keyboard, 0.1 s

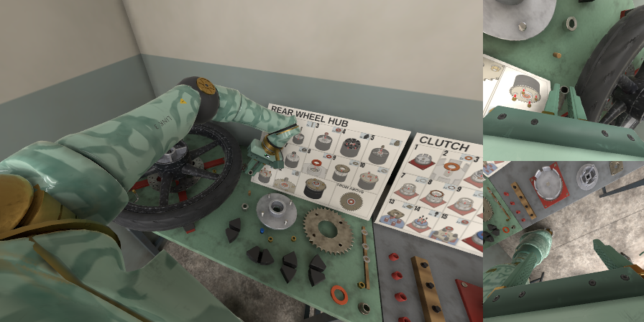R 531 189 -153, 0 100 1, 82 0 -57, 110. L 34 502 449, -48 88 -5, -88 -47 6, 16. Base. Head 35 45. Camera 570, 0 71 71, 100 0 0

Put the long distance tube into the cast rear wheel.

L> a1 f3 x8
